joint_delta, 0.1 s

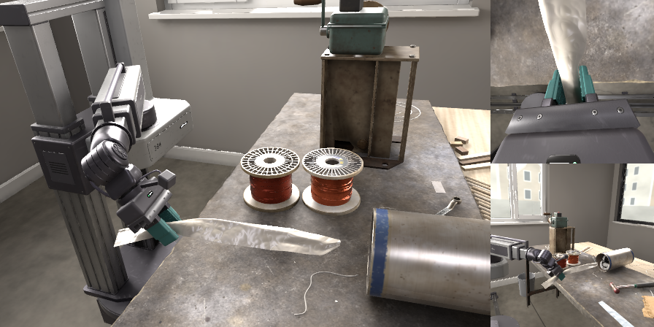R joints 59 34 34 34 -75 -69, 401 -390 52, 60 6 -80, 10 -99 0, 25. Torso joints 488. Camera 790 -914 539, -34 81 -48, 93 35 -7

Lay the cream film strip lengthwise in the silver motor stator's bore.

R494501501499504505499
